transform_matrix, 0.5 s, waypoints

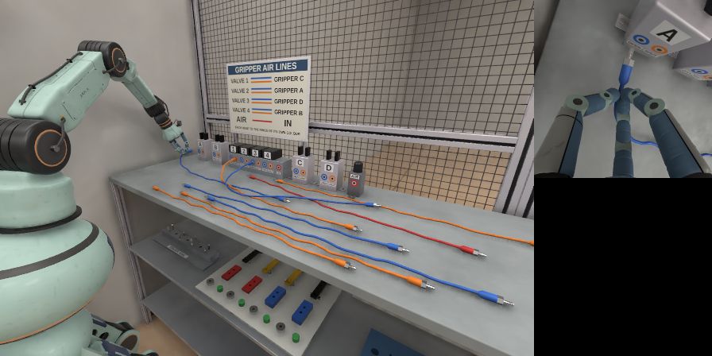R 596 339 66, 44 -9 -90, -12 -99 4, 0, tips 0 -14 147, 7 1 149, -3 3 148. Base. Camera -127 -748 366, 74 58 -34, 61 -79 -2
matrix: 0.893 -0.115 0.436 0.596 -0.084 -0.992 -0.089 0.339 0.443 0.043 -0.895 0.066; gripper: 0.000; thumb: 0.000 -0.014 0.147; index: 0.007 0.001 0.149; middle: -0.003 0.003 0.148
base: 0.000 0.000 0.000

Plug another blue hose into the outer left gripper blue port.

matrix: 0.902 -0.159 0.402 0.606 -0.126 -0.986 -0.107 0.334 0.414 0.046 -0.909 0.062; gripper: 0.010; thumb: 0.000 0.000 0.140; index: -0.017 -0.009 0.133; middle: 0.017 -0.010 0.134
